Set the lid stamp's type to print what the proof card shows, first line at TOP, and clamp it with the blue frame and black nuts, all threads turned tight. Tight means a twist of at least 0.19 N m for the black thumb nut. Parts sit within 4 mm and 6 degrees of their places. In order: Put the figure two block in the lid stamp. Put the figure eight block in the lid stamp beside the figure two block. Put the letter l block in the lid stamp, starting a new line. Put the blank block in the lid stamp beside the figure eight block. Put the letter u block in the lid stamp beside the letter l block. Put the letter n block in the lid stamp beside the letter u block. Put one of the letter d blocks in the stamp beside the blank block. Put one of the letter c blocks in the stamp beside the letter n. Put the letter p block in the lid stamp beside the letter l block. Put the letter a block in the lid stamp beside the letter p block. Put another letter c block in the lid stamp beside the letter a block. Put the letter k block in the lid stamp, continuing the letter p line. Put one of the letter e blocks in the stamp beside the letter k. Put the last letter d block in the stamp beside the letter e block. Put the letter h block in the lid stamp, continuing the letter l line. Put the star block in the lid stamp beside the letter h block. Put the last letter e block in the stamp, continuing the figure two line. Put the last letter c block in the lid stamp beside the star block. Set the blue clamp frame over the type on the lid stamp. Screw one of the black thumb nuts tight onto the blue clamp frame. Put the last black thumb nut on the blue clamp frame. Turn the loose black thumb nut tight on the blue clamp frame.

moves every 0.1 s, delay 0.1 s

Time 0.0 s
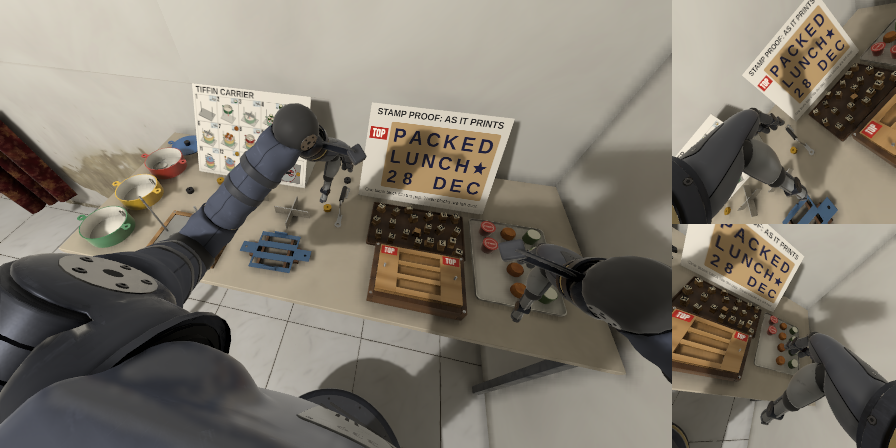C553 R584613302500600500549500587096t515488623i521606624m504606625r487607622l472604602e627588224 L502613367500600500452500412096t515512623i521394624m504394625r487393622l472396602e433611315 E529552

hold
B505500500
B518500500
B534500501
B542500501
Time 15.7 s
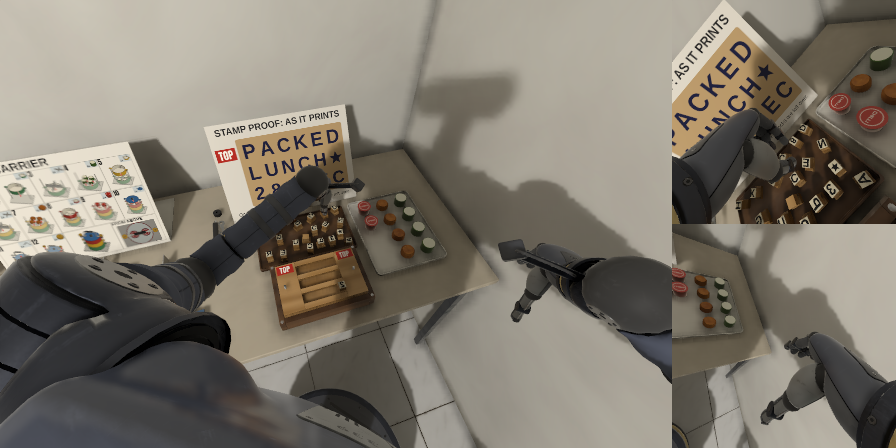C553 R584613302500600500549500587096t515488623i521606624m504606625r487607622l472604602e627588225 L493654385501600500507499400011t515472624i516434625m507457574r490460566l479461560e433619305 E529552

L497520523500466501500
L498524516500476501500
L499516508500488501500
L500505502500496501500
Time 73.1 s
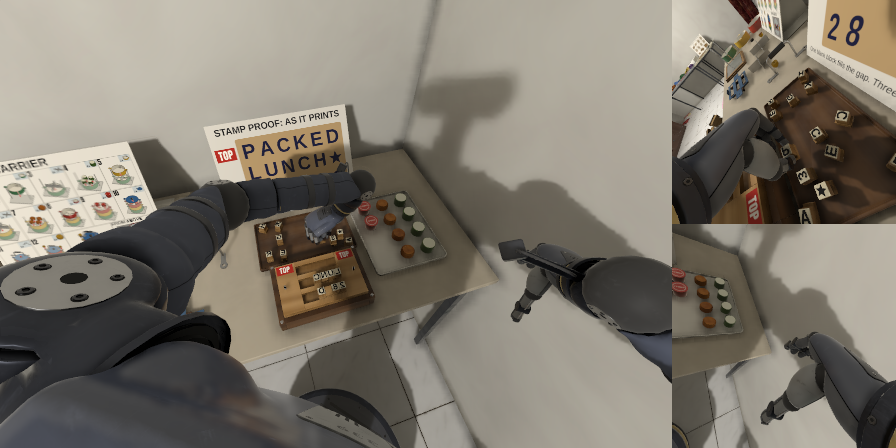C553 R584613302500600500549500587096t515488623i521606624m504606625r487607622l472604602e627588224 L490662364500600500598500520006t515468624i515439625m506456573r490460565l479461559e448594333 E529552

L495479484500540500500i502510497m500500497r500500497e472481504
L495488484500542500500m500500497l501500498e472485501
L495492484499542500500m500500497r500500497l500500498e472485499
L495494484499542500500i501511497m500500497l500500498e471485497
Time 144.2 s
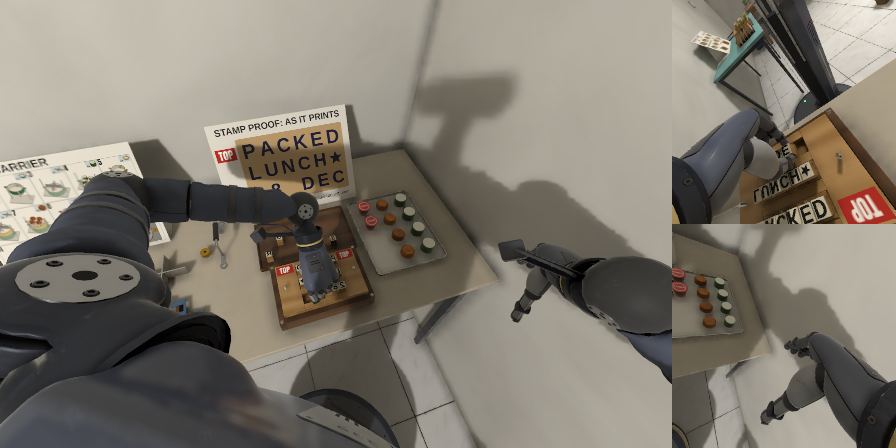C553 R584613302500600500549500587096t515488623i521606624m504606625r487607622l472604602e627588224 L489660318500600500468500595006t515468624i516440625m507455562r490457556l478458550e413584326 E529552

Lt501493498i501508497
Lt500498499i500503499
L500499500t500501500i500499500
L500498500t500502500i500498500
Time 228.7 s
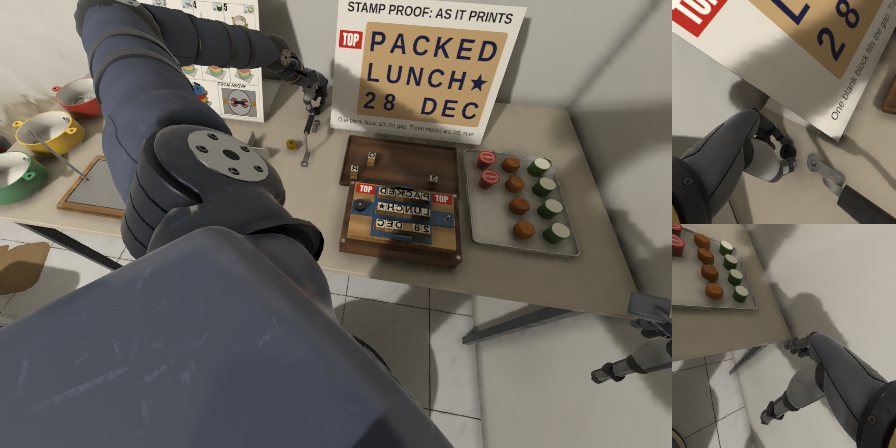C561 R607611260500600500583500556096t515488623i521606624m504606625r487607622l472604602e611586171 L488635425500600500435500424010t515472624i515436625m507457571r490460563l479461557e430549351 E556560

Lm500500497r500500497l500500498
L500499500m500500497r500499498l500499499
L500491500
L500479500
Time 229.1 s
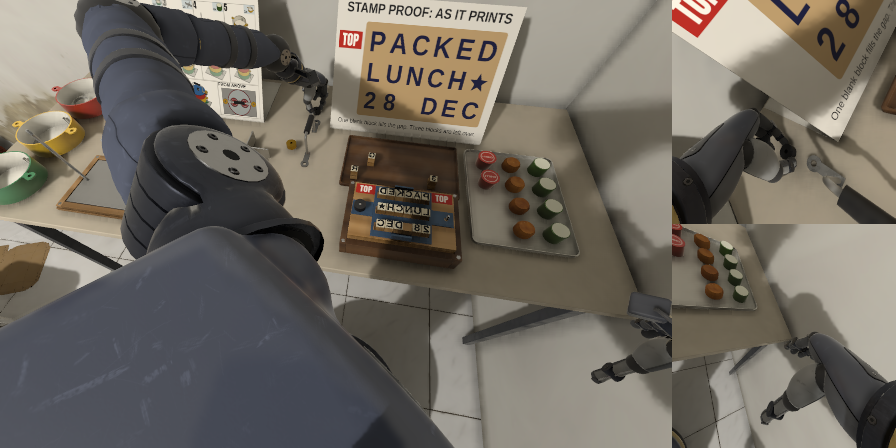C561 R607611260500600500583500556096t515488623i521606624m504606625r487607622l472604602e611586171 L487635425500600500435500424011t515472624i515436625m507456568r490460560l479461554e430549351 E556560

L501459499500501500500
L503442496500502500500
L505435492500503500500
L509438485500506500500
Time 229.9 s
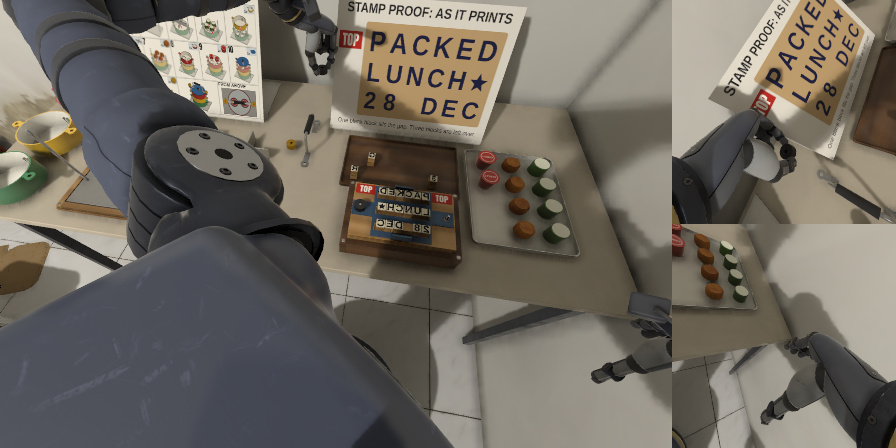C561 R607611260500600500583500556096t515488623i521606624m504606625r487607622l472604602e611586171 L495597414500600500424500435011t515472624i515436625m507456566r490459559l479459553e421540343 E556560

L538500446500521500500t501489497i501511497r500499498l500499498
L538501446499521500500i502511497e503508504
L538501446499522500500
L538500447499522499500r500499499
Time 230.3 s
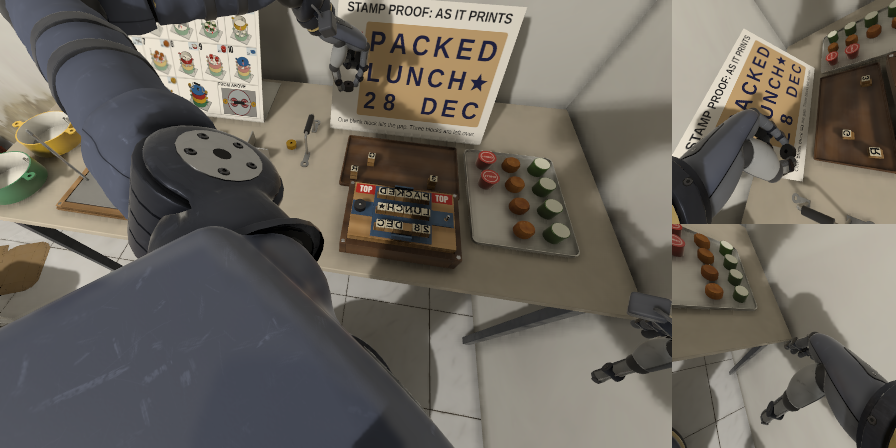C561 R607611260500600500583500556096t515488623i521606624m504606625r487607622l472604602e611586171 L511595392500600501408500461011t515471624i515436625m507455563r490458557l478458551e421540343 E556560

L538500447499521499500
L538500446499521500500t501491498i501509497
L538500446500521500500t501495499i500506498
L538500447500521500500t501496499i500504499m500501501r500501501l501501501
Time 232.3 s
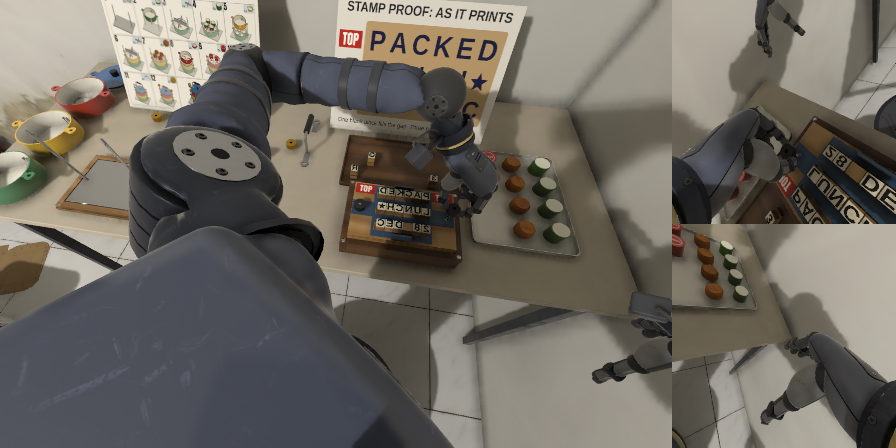C561 R607610260500600500583500556096t515488623i521606624m504606625r487607622l472604602e611585171 L560613323500600500415500553011t516472624i515436626m506456566r490458559l478459553e466570361 E556560

hold
L499500500
hold
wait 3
L499503499
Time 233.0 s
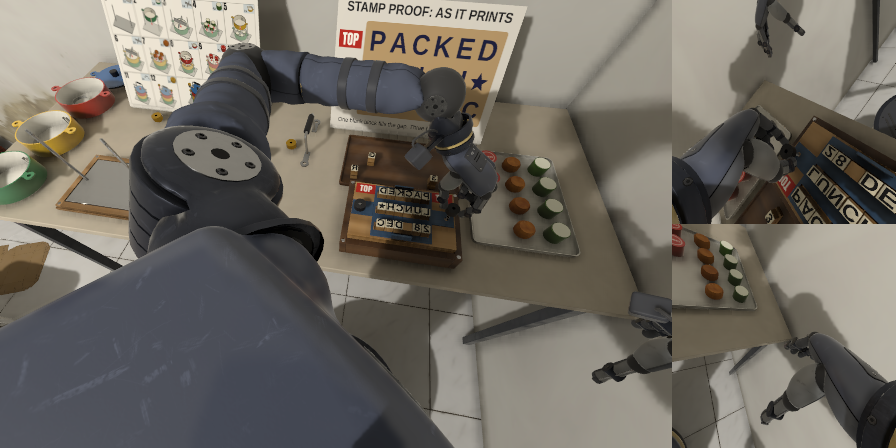C561 R607610260500600500583500556096t515488623i521606624m504606625r487607622l472604602e611585171 L560613323500600500415500553011t515472624i515436626m506456566r490458559l478459553e465570361 E556560

L499505498
L499505498
L500505499
L500506500
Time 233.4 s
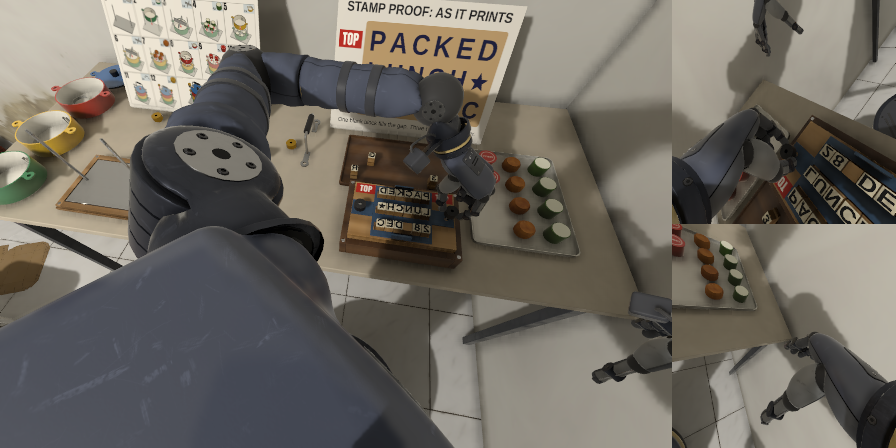C561 R607610260500600500583500556096t515488623i521606624m504606625r487607622l472604602e611585171 L560615322500600500415500553011t515472624i515436626m506456566r490458559l478459553e465571361 E556560

L500506500
L500505500
L500505500
L500504500
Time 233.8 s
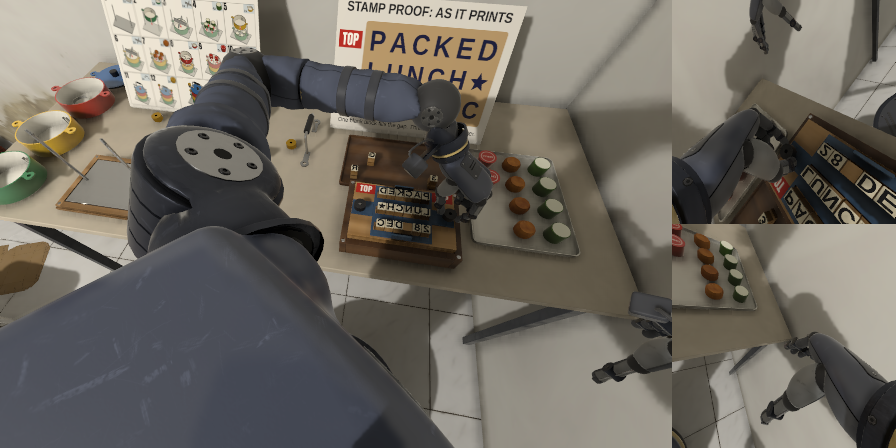C561 R607610260500600500583500556096t515488623i521606624m504606625r487607622l472604602e611585171 L560617322500600500415500553011t515472624i515436626m506456566r490458559l478459553e465572361 E556560

L500502500
L500501500
hold
Lt501494499m500500501
Lt501493498i500506498
L500501500500508500500t502491498i501508498m500499499r500500499l501500499
L500501500500524500500t502490498i501509498m500499498r500499498
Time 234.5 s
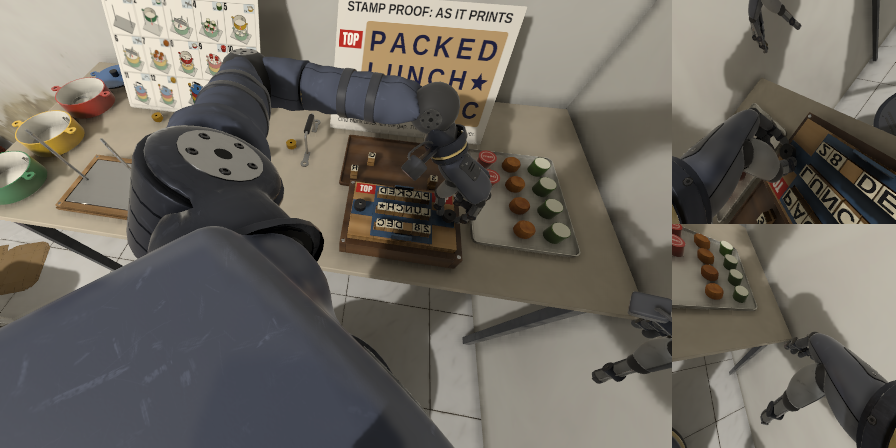C561 R607610260500600500583500556096t515488623i521606624m504606625r487607622l472604602e611585171 L560618322500600500415500553011t516472624i515436625m506456567r490458559l478459553e465572361 E556560

L500501500500537500500t501490497i501510497m500500497l500499498
L501502500500542500500t500490497i502511497m500499498r500499498
L501502500500543500500t499490497
L500501500500543500500m500499499
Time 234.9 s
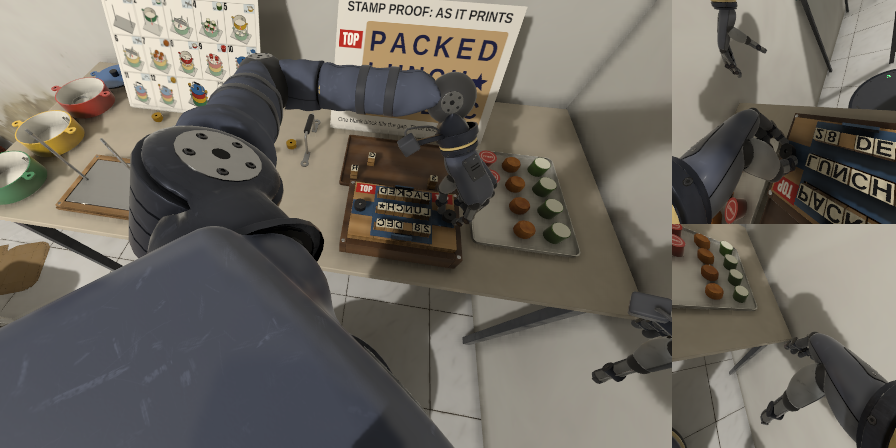C561 R607610260500600500583500556096t515488623i521606624m504606625r487607622l472604602e611585171 L560618322500600500447500585010t518471624i515436625m506456564r490457557l478458552e473574361 E556560

L500501500500543500500t498490497
L501501499500543500500
L501501499500535501500t499494499i501506499e534497495
L501500499500519501500t500499500i500501500
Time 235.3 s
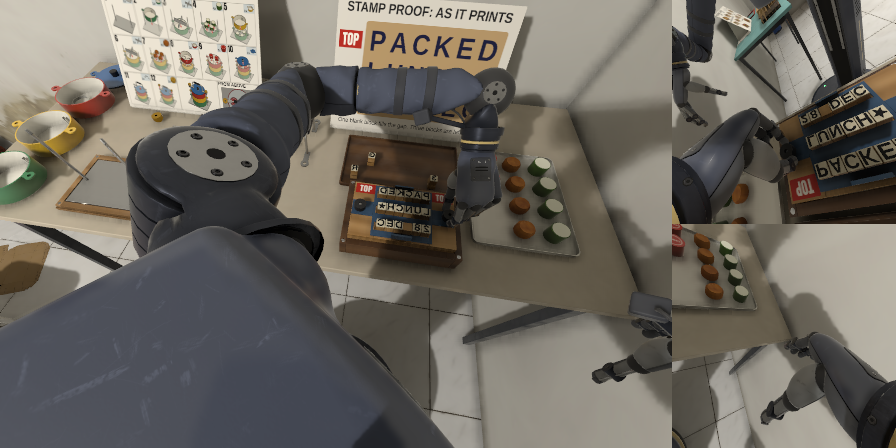C561 R607610260500600500583500556096t515488623i521606624m504606625r487607622l472604602e611585171 L560618322501600499507500600011t518471624i516436625m506455563r490457556l478458551e488577359 E556560

L501499500501506500500t500501500i500498500
Lt500502500i500497500
Lt499503500i500496500
Lt500503500
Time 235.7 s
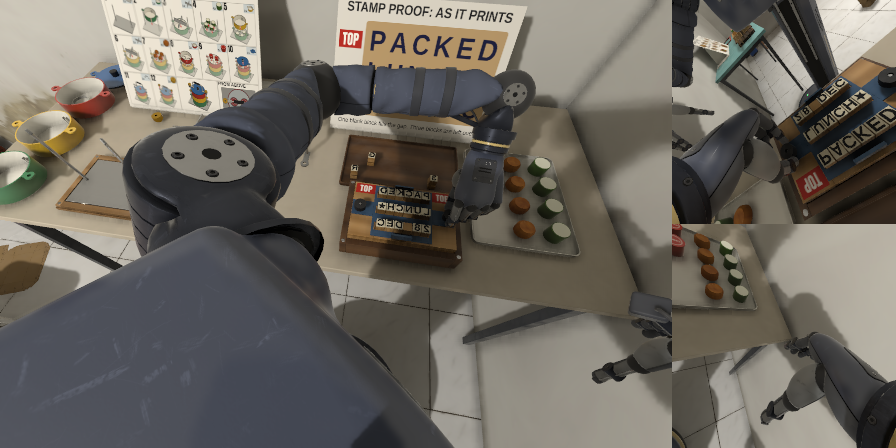C561 R607610260500600500583500556096t515488623i521606624m504606625r487607622l472604602e611585171 L560618322500600500524500597014t518473624i516434625m506455563r490457556l478458551e493575358 E556560

Lt499503500i500497500m500500501r500500501l500500501
Lt499502500i500498500m500501505r500501502l501502504
L500499504t498501500i500498500m500502507r500502506l501502505
L502499510t498501500m500502508r500501504
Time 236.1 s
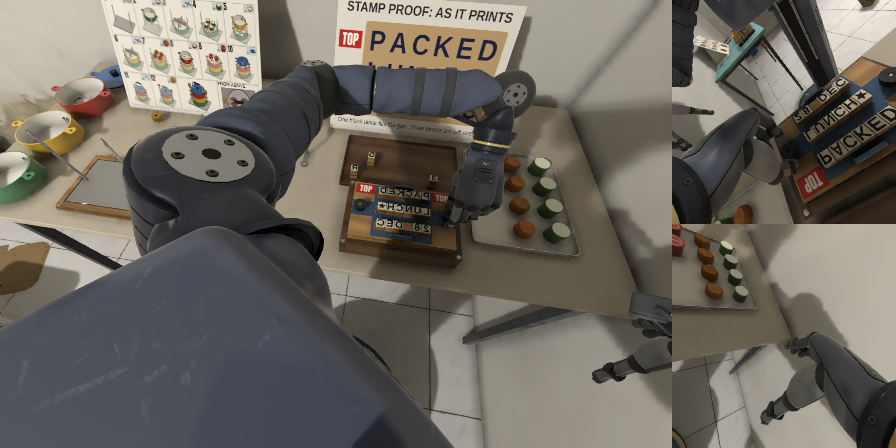C561 R607610260500600500583500556096t515488623i521606624m504606625r487607622l472604602e611585171 L560618322500600500524500597019t517477624i516430625m506455564r490458557l478459553e493575358 E556560

L500499511i499499500m500500506l500500503
L496499508m500500504r500500502l500500502
L493500507
L493500508i500505499r500500502
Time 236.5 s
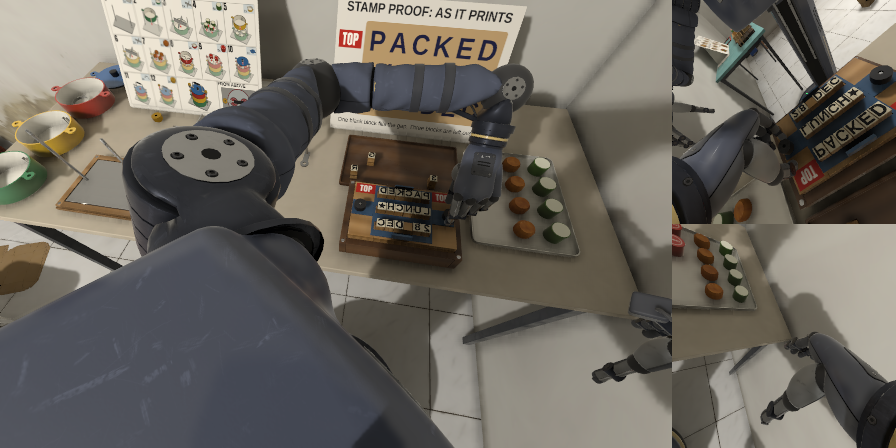C561 R607610260500600500583500556096t515488623i521606624m504606625r487607622l472604602e611585171 L559618326500600500524500597022t516477624i514425626m506457573r490459562l478460557e492575359 E556560

L496500509i501506499r500500502l501500501
L499501509i501508499
L502501509i501509499l501501501
L505500509i501510498r500501501
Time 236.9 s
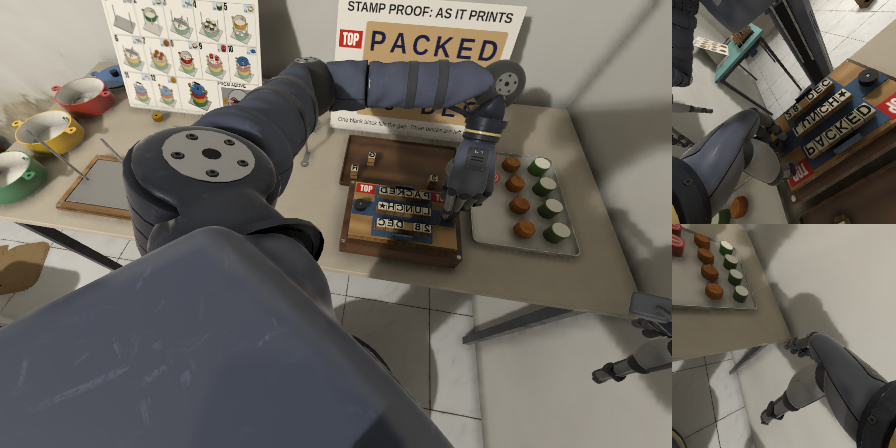C561 R607610260500600500583500556096t515488623i521606624m504606625r487607622l472604602e611585171 L558618329500600500524500597022t516477624i515424626m506457574r490459564l479460559e491574359 E556560

L508500507i500510498
L510500504i500508498
L512500501i499504499
L512500498i498500500
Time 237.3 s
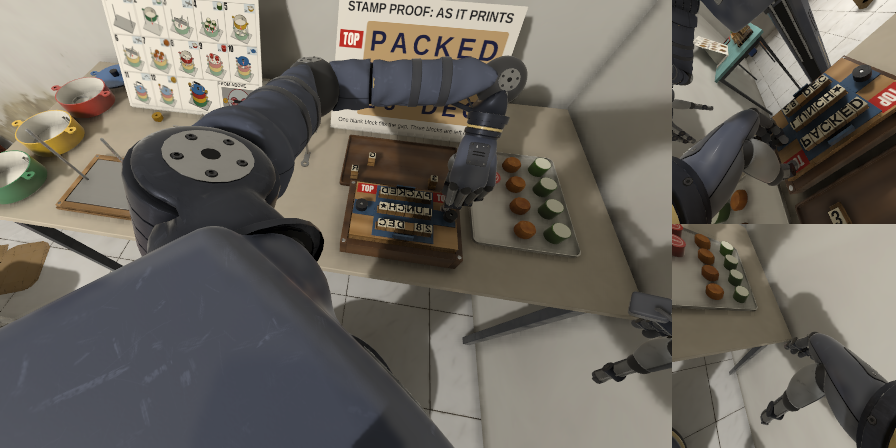C561 R608610259500600500583500556096t515488623i521606624m504606625r487607622l472604602e611585171 L560618332500600500524500597017t516478624i517434624m506457574r490460565l479461559e493574359 E556560

L510500495i498496501
L508500493i498494502
L506501492i498491502
L504501491i498490503
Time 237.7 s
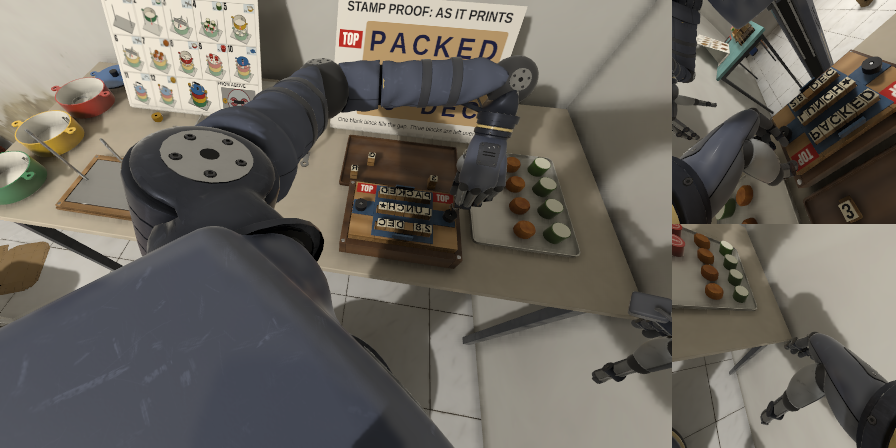C561 R607610259500600500583500556096t515488623i521606624m504606625r487607622l472604602e611585171 L564618331500600500524500597015t516477624i516438623m506457574r490460565l479461559e496574358 E556560

L501501490i499489502
L498501490i499488502
L494502491i499487502
L490501492i499487501
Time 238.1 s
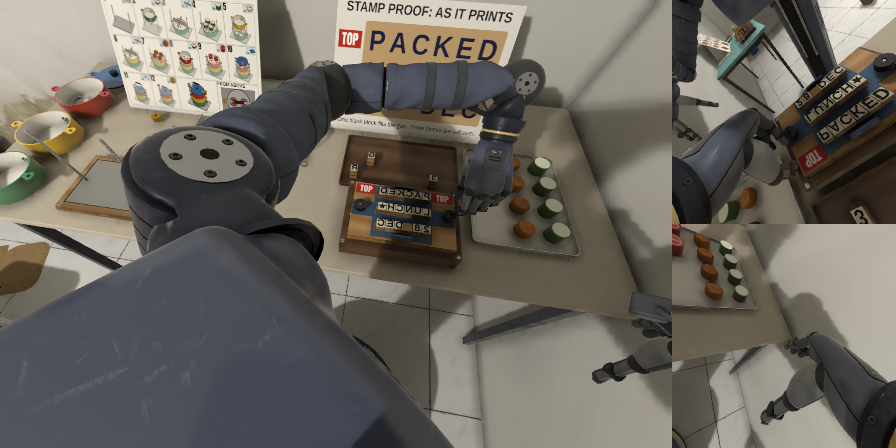C561 R607610259500600500583500556096t515488623i521606624m504606625r487607622l472604602e610585171 L565617328500600500524500597017t516477624i515434625m507457574r490460565l479461559e497575357 E556560

L489501495i500490501
L489501498i501496500
L490500501i501500500
L491500503i501506499
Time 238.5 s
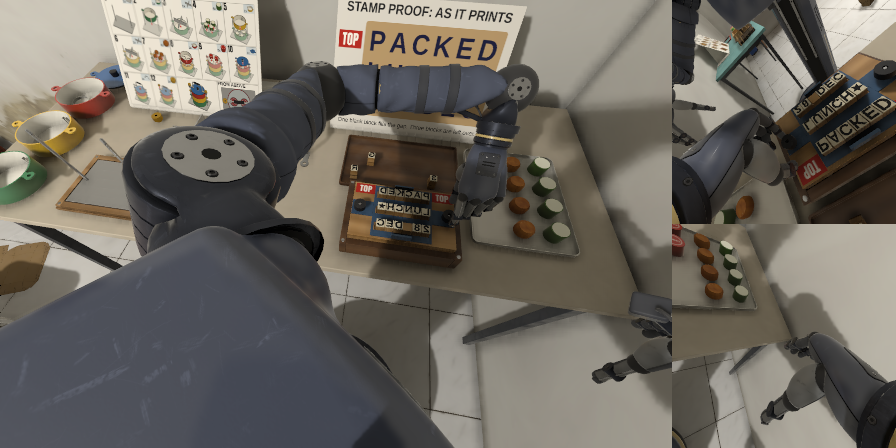C561 R607610260500600500583500556096t515488623i521606624m504606625r487607622l472604602e611585171 L561618326500600500524500597024t516478624i514421626m506457574r490460565l479461559e494575358 E556560

L492500505i501508499
L494500507i501509499
L497500508i500509499
L499500509
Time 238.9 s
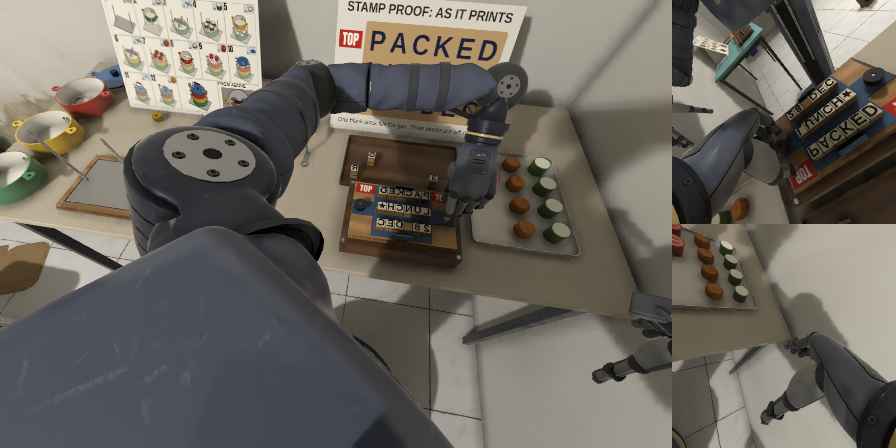C561 R607610260500600500583500556096t515488623i521606624m504606625r487607622l472604602e611585171 L558618328500600500524500597022t516478624i515424626m506457574r490460565l479461559e491575359 E556560

L502500509i500509499
L505500508i501510499
L509500506i501510499
L511500504i500507499
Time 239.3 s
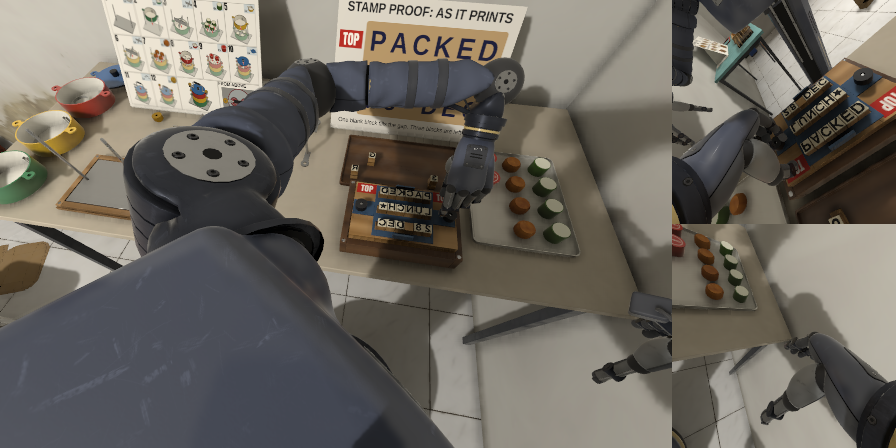C561 R608610260500600500583500556096t515488623i521606624m504606625r487607622l472604602e611585171 L558618331500600500524500597020t516478624i516428625m506457574r490460565l479461559e491575359 E556560

L512500502
L512500498i498500500
L511500495i498497501
L509500493i498494501
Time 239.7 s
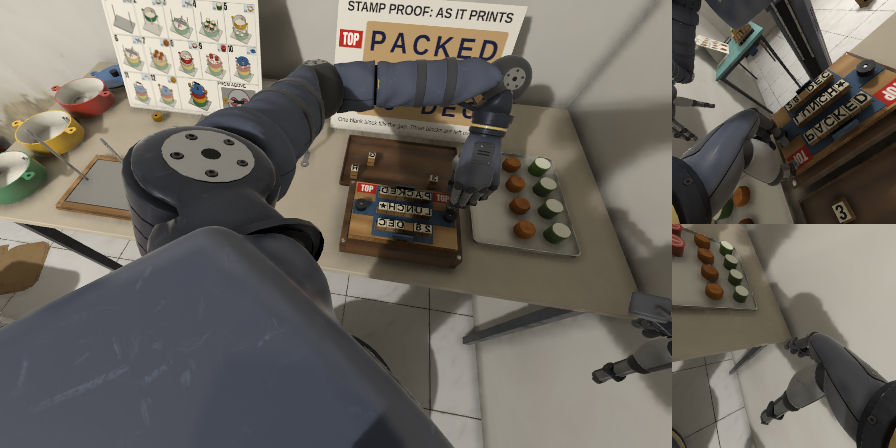C561 R607610259500600500583500556096t515488623i521606624m504606625r487607622l472604602e611585171 L562618332500600500524500597015t516478624i516437624m506457574r490460565l479461559e495575358 E556560

L506500492i498492501
L503501491i498490501
L501501490i498489501
L498501490i498487502e499498501
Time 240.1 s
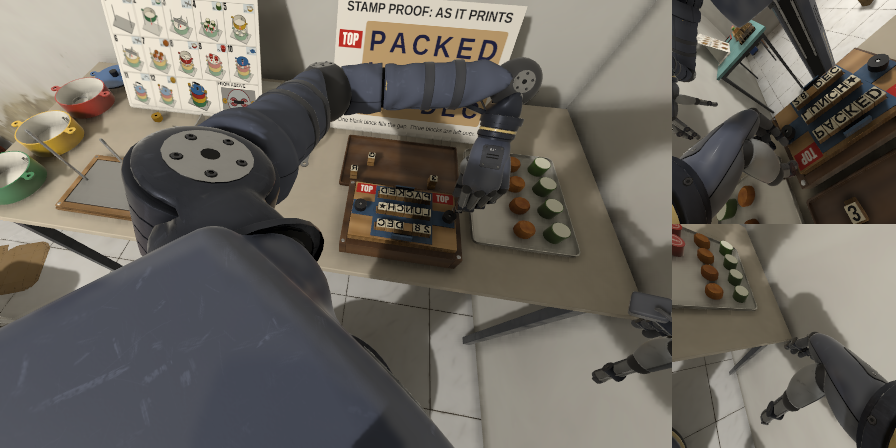C561 R607610259500600500583500556096t515488623i521606624m504606625r487607622l472604602e611585171 L565618329500600500524500597016t516477624i515437624m506457574r490460565l479461559e497575357 E556560

L494501490i498485502
L491501492i499486502
L489501495i499489501
L489500498i500496500
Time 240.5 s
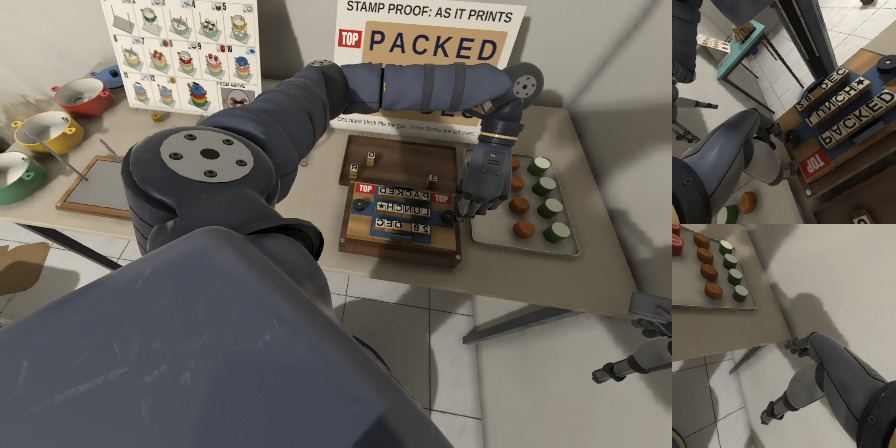C561 R607610260500600500583500556096t515488623i521606624m504606625r487607622l472604602e610585171 L563618326500600500524500597023t516477624i514423626m506457574r490460565l479461559e495575358 E556560

L490500501i501501500
L492500503i501507500
L494500503i501508499
Li501510499
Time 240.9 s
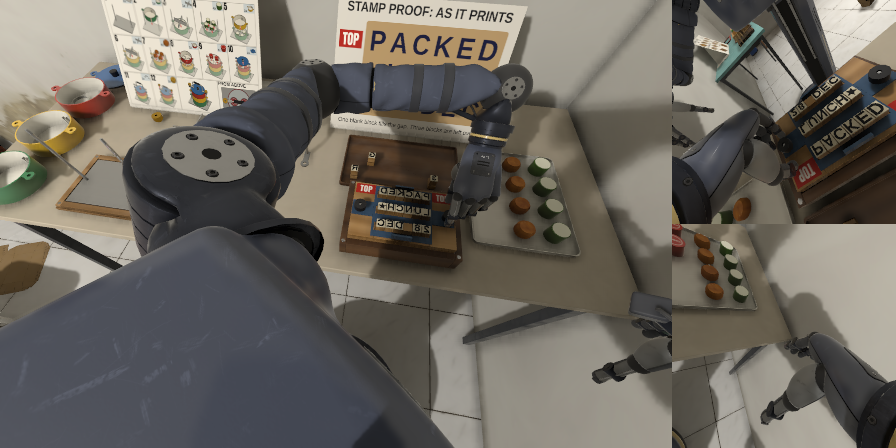C561 R607610260500600500583500556096t515488623i521606624m504606625r487607622l472604602e611585171 L559618326500600500524500597024t516478624i514421626m506457574r490460565l479461559e492575359 E556560

Li501508499
Li501508499
hold
L499500503i501508499
L498500506i501509499
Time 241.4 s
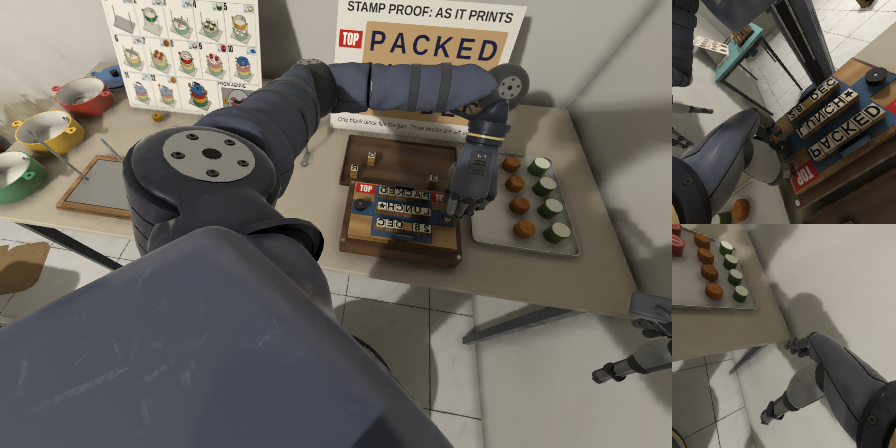C561 R607610260500600500583500556096t515488623i521606624m504606625r487607622l472604602e611585172 L558618327500600500524500597021t516478624i515426626m506457574r490460565l479461559e492575359 E556560

L498500509
L500501510i501510499
L503501510
L506500509i500509498
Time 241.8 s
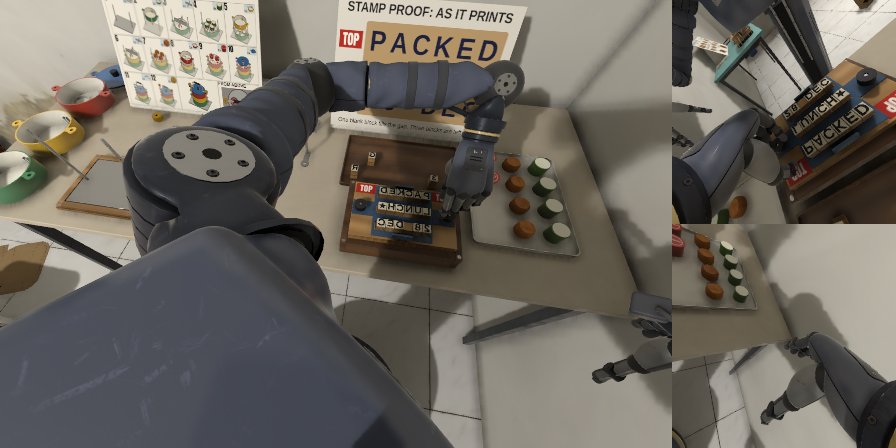C561 R608610260500600500583500556096t515488623i521606624m504606625r487607622l472604602e611585171 L558618329500600500524500597020t516478624i516429626m506457574r490460565l479461559e491575359 E556560

L509499506
L510499503i499503499
L510499501i499499500
L510500498i498496501
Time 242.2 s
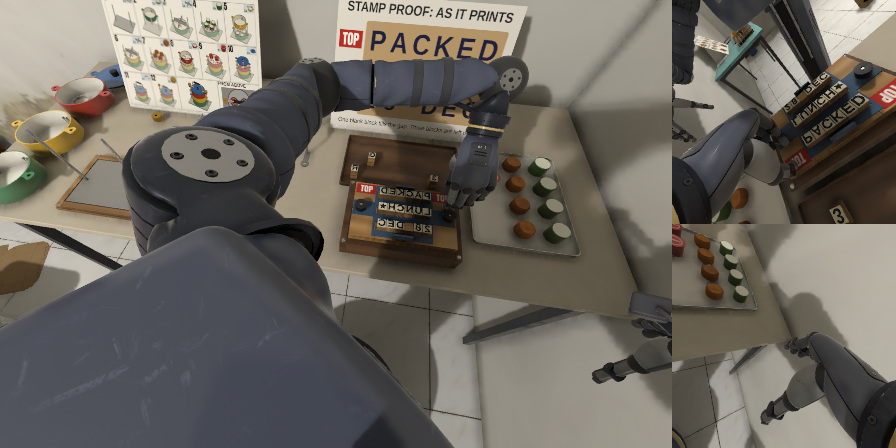C561 R607610259500600500583500556096t515488623i521606624m504606625r487607622l472604602e611585171 L561618332500600500524500597016t516478624i516437624m506457574r490460565l479461559e493574359 E556560

L509501496i498495501
L508501494i498493501
L507501492i498491502
L504500491i499490502
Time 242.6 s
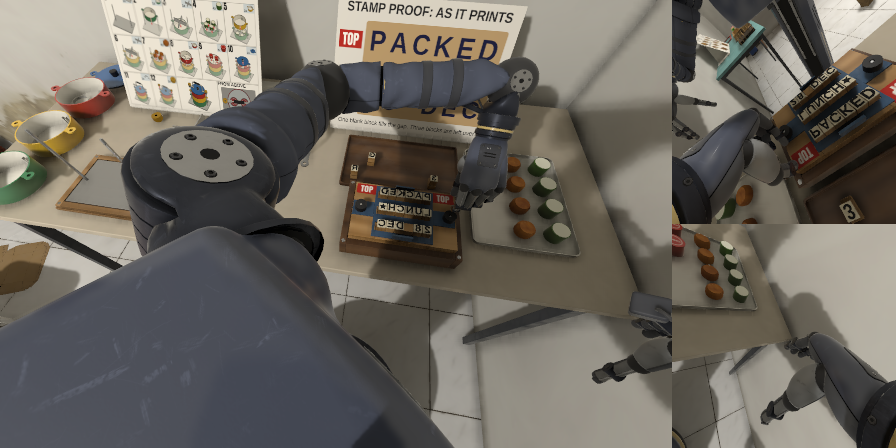C561 R607610259500600500583500556096t515488623i521606624m504606625r487607622l472604602e611585171 L564618330500600500524500597016t516477624i515436624m506457574r490460565l479461559e496575357 E556560

L501500490i499489502
L497501490i499488502
L493501490i499486502
L491501492i499487501
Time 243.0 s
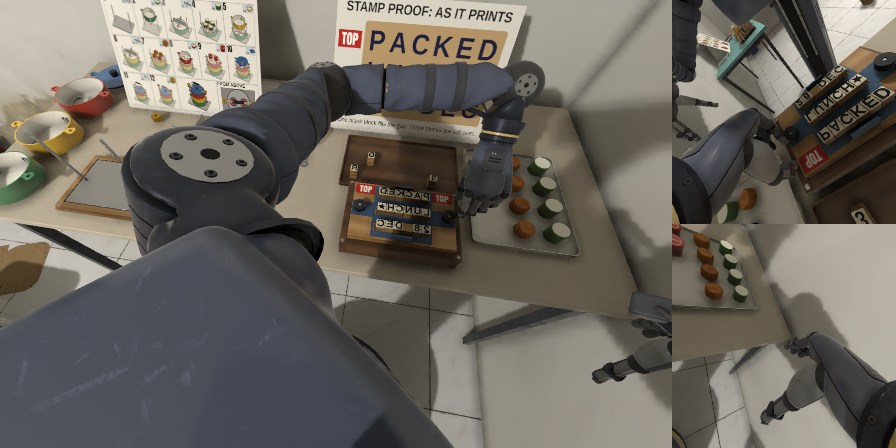C561 R607610259500600500583500556096t515488623i521606624m504606625r487607622l472604602e610585171 L565618327500600500524500597018t516477624i515432625m506457574r490460565l479461559e497575357 E556560

L490501495i500491500
L489500499i501497500
L490500501i501504500
L492500503i501507500
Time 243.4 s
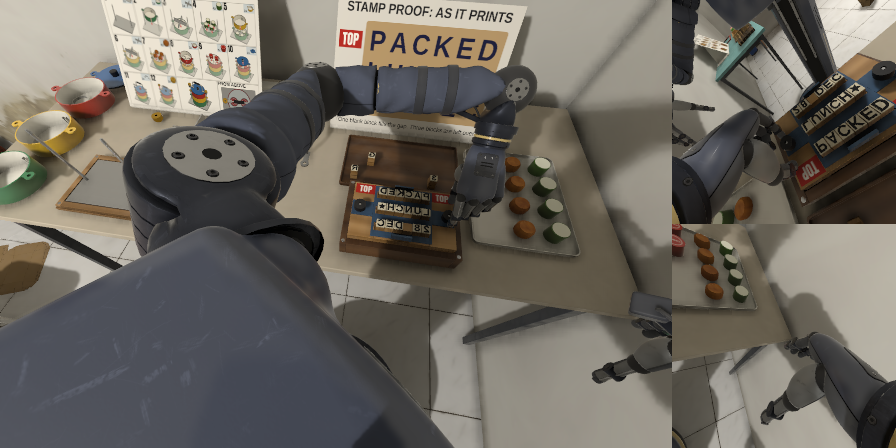C561 R607610260500600500583500556096t515488623i521606624m504606625r487607622l472604602e611585171 L561618326500600500524500597024t516478624i514420626m506457574r490460565l479461559e494576358 E556560

L493500505i501509499
L494500507i501509499
L496500508i501508499
L499500510i500509499
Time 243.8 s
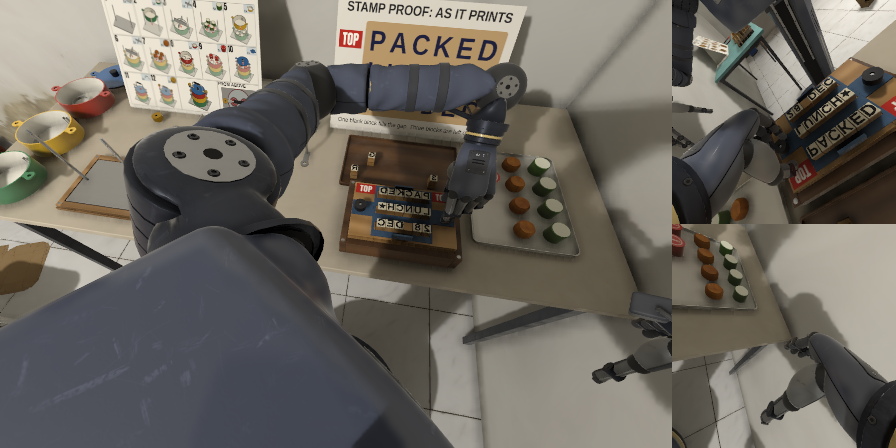C561 R607610260500600500583500556096t515488623i521606624m504606625r487607622l472604602e611585172 L558618328500600500524500597022t516478624i515424626m506457574r490460565l479461559e491576359 E556560

L502500510i500510499
L505500509
L506500506i500509498
L505500502
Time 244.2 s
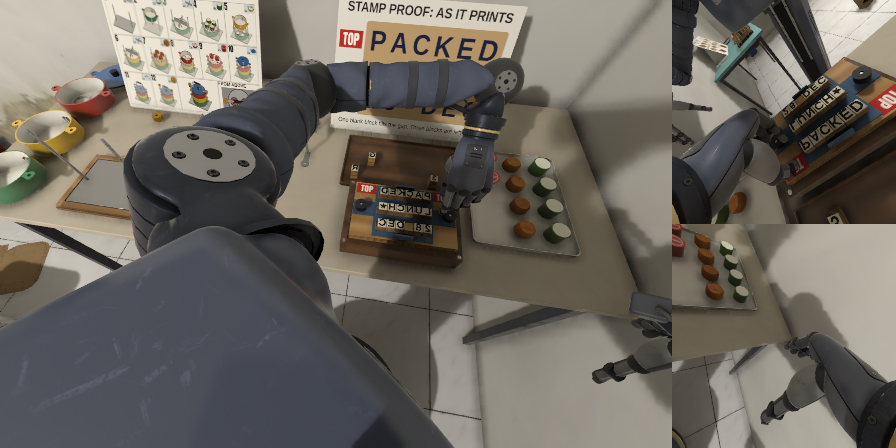C561 R608610259500600500583500556096t515488623i521606624m504606625r487607622l472604602e611585171 L559618331500600500524500597018t516478624i516432625m506457574r490460565l479461559e492575359 E556560

Li499503499
Li499499500
Li499497501
Li499496501
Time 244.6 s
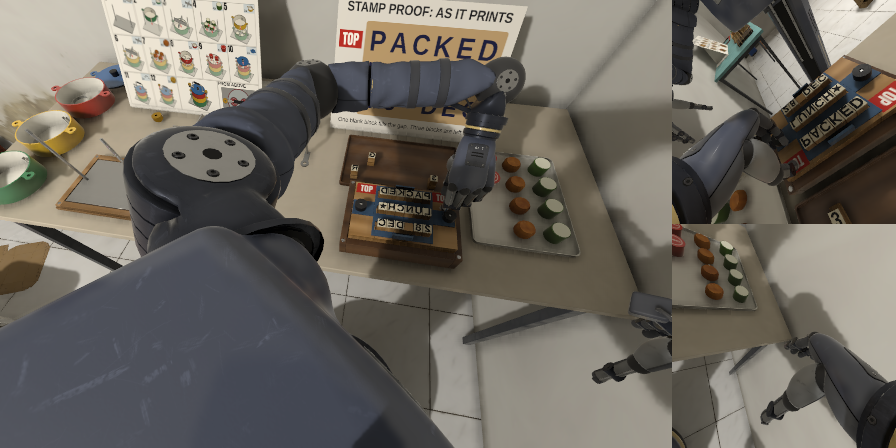C561 R607610260500600500583500556096t515488623i521606624m504606625r487607622l472604602e611585171 L559618331500600500524500597016t516477624i516435624m506457574r490460565l479461559e492575359 E556560

L504500500i499495501
L506500500i498494501
L507500500i498493501
L507500500i498493501
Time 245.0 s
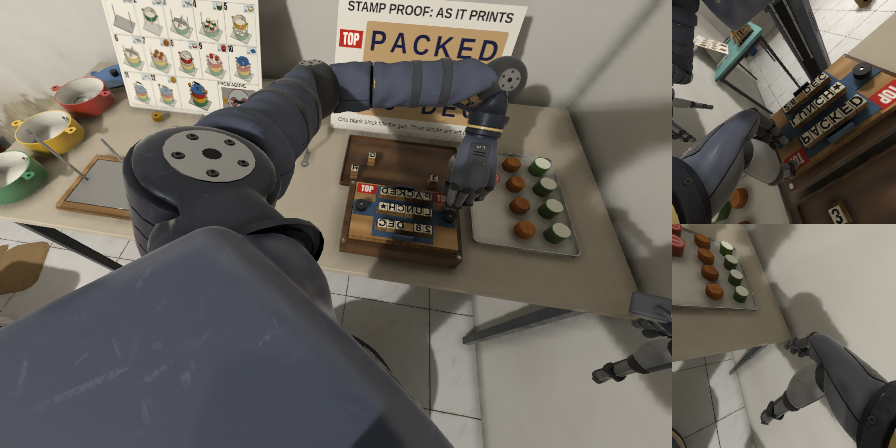C561 R608610259500600500583500556096t515488623i521606624m504606625r487607622l472604602e611585171 L560618332500600500524500597017t516477624i516434625m506457574r490460565l479461559e493575358 E556560

L507500499i498492501
L508500498i498491501e507497499
L508500497
L507500495i498490501
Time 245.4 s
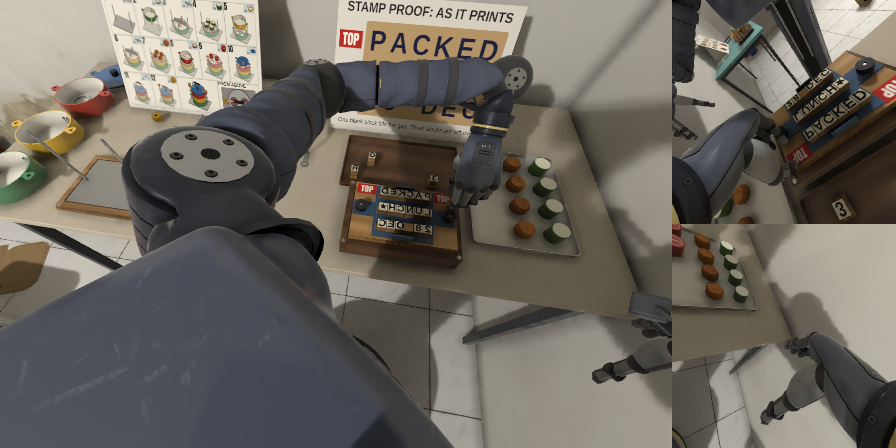C561 R607610259500600500583500556096t515488623i521606624m504606625r487607622l472604602e611586171 L563618332500600500524500597018t516477624i515432625m506457574r490460565l479461559e495575358 E556560

L506501494i498490501
L505501493i498490501
L504501493i498489501
L502501492
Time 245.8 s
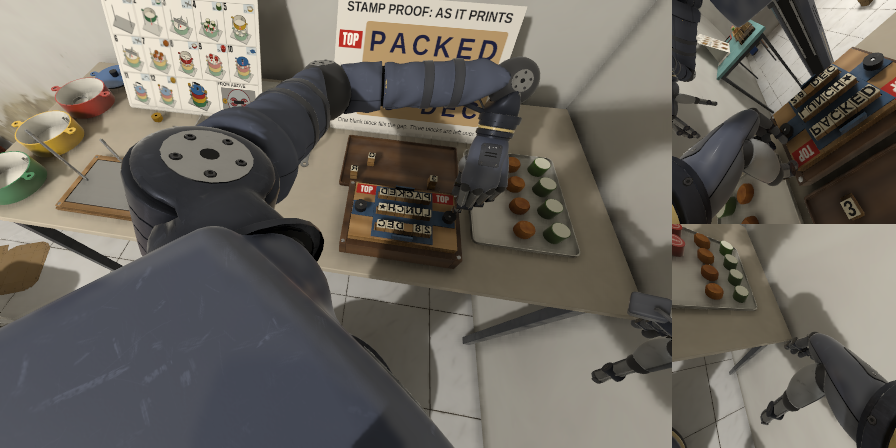C561 R607611259500600500583500556096t515488623i521606624m504606625r487607622l472604602e611586171 L565618331500600500524500597018t516477624i515432625m506457574r490460565l479461559e497575357 E556560

L501501492i499488501
L499501491
L497501492
L496500493
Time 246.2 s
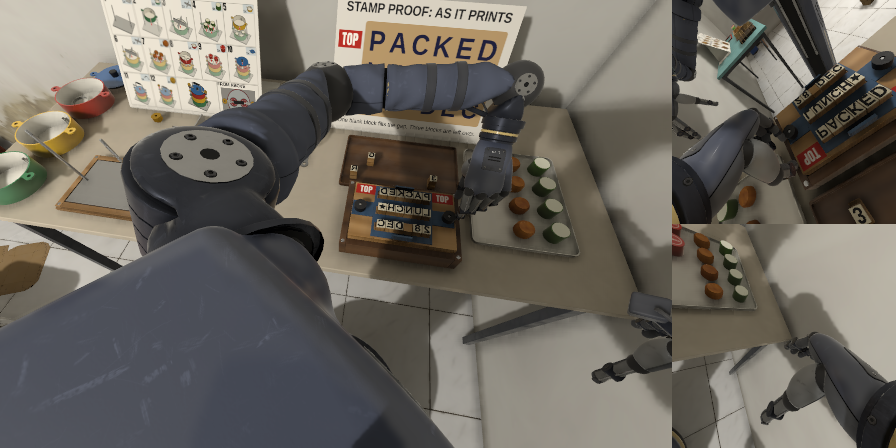C561 R607611259500600500583500556096t515488623i521606624m504606625r487607622l472604602e611585171 L565618328500600500524500597022t516477624i514424626m507457574r490460565l479461559e498575357 E556560

L495500494i501497500
L494500496i501500500
L494500497i501503500
L495500498i501505500
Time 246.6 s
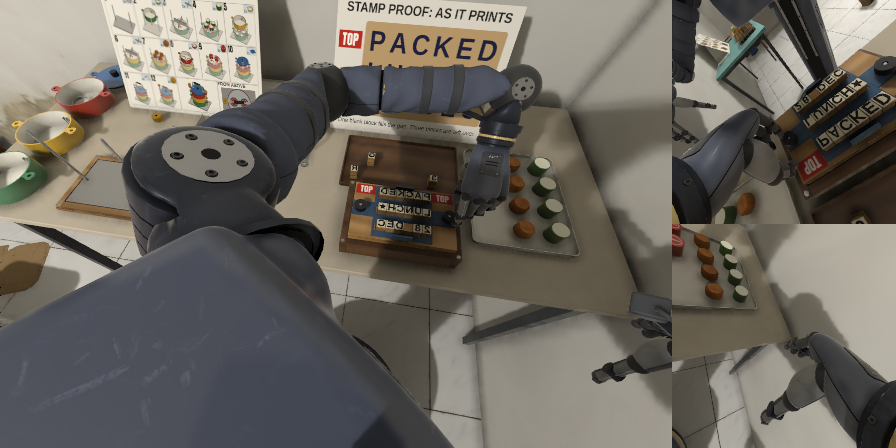C561 R607610260500600500583500556096t515488623i521606624m504606625r487607622l472604602e611585171 L563618326500600500524500597024t516478624i514420626m506457574r490460565l479461559e496576357 E556560

L495500499i501507500
L494500500i501507499
L494500501i501507499
L494500503i502507499
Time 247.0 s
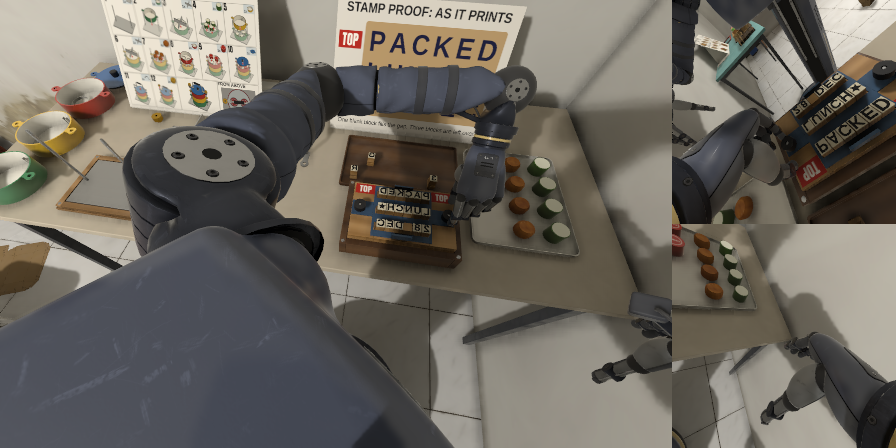C561 R607610260500600500583500556096t515488623i521606624m504606625r487607622l472604602e611585171 L561618326500600500524500597022t516478624i514424626m506457574r490460565l479461559e494576358 E556560

L494499504i502508499
L494500505i502509499
L496500506i501510499
L497500507i501510499
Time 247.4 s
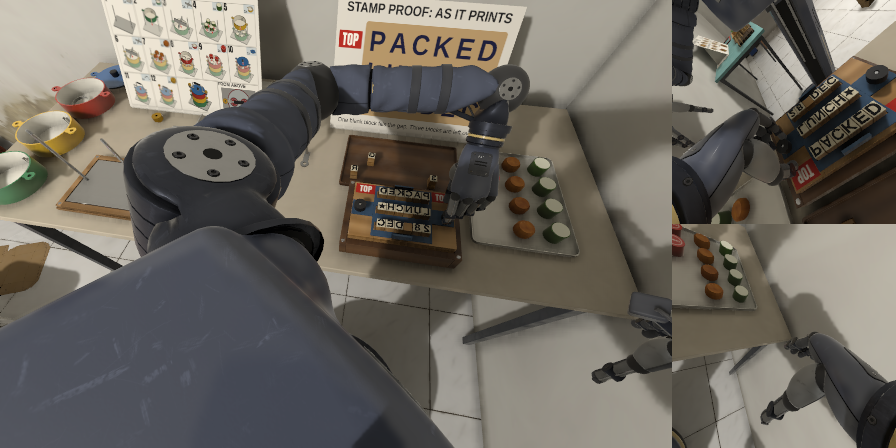C561 R607610260500600500583500556096t515488623i521606624m504606625r487607622l472604602e611585171 L559618327500600500524500597022t516478624i515424626m506457574r490460565l479461559e492576359 E556560

L498500508i501511498
L500500509i501512498
L501500509i500512498
L504499508i500512498
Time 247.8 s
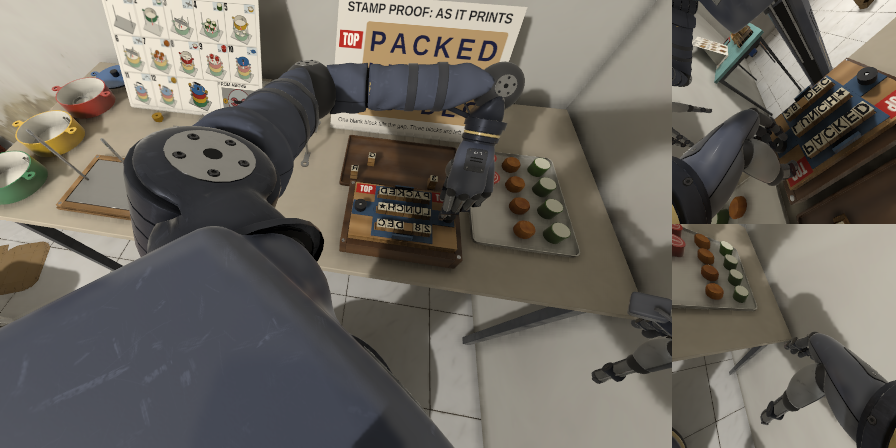C561 R608610260500600500583500556096t515488623i521606624m504606625r487607622l472604602e611586171 L558619329500600500524500597020t516478624i516428625m506457574r490460565l479461559e491576359 E556560

L505500506
L505500504i499502500
L506499503i499500500
L506499502i499494501r500500501
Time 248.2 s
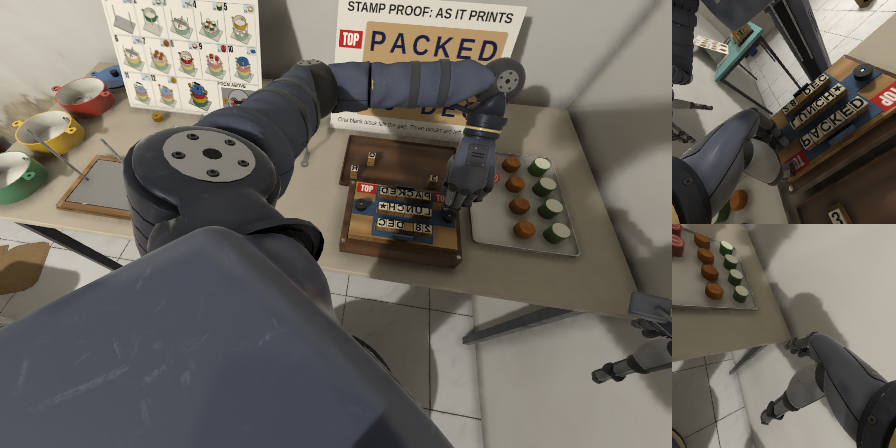C561 R607610260500600500583500556096t515488623i521606624m504606625r487607622l472604602e611585171 L559618332500600500524500597016t516478624i516437624m506457574r490460565l479461559e492575359 E556560

L506500502i499493501
L506500500i499492501
L506500498i499492501
L506500497i499491501
